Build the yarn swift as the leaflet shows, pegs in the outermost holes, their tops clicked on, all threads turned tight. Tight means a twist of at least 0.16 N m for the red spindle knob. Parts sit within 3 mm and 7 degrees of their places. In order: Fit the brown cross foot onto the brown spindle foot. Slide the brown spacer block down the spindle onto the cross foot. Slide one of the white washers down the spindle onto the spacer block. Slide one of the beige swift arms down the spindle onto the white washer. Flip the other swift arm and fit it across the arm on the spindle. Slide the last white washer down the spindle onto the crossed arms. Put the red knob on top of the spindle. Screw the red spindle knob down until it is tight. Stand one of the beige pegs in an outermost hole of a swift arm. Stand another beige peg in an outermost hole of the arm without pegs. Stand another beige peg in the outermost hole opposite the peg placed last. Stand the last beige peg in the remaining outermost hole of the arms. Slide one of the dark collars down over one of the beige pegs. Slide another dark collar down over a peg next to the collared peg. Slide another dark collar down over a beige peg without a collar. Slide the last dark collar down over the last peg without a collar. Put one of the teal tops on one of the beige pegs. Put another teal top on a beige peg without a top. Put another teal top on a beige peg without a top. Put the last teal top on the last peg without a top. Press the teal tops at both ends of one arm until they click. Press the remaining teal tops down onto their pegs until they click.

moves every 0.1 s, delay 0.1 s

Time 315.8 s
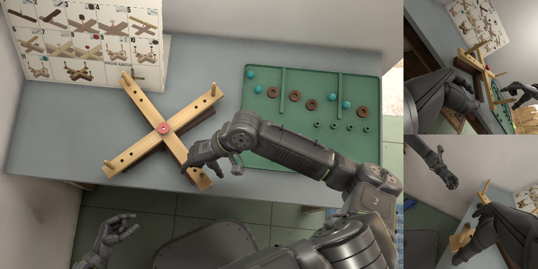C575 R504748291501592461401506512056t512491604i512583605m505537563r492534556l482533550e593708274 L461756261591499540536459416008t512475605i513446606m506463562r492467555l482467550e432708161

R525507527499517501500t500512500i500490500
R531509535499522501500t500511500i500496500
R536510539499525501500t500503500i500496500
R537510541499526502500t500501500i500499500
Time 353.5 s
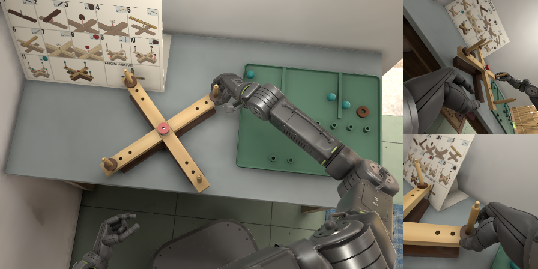C575 R514760347454588489477499597019t513517605i512559606m506538552r492535547l482535543e591709276 L461756261591499540536459416008t512475605i513446606m506463562r492467555l482467550e432708161

Rt500498500i500502500
Rt500496500i500505500
Rt500492500i500510500m500499504r500500503l500499503
Rt500494500m500498506r500499503
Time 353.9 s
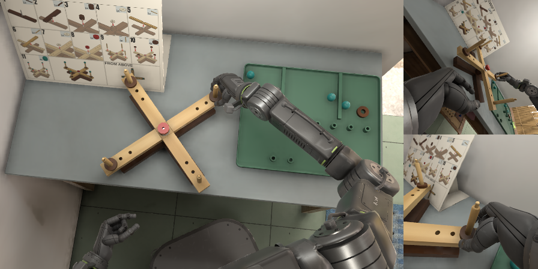C575 R514760347454588489477499597024t513514605i512562606m506538552r492535547l482535543e591709276 L461756261591499540536459416008t512475605i513446606m506463562r492467555l482467550e432708161

Rt500497500m500499507r500499506l500499505
Rm500500505
Rm500500504
Rr500500502l500500501
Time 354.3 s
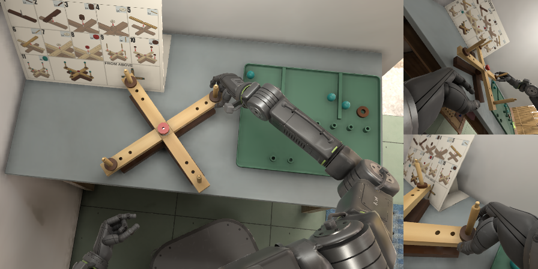C575 R514760347454588489477499597031t513509605i512569606m506537560r492533553l482533548e591709276 L461756261591499540536459416008t512475605i513446606m506463562r492467555l482467550e432708161

R504491499500501500500l500500501
R510481498500503500500
R527479497500507500500l501499502
R547484495500512500500
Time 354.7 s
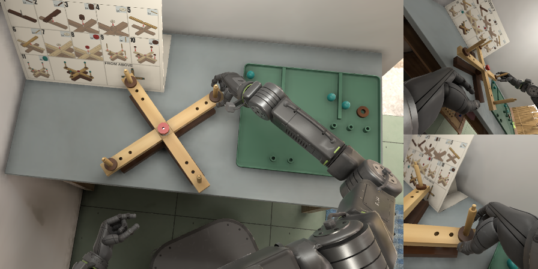C575 R515757347454588490478500598031t513509605i512569606m506536562r492533555l481533549e592708275 L461756261591499540536459416008t512475605i513446606m506463562r492467555l482467550e432708161

R563493494500515499500
R571500493500518500500
R574504493500518500500
R575507493500519500500e532482467
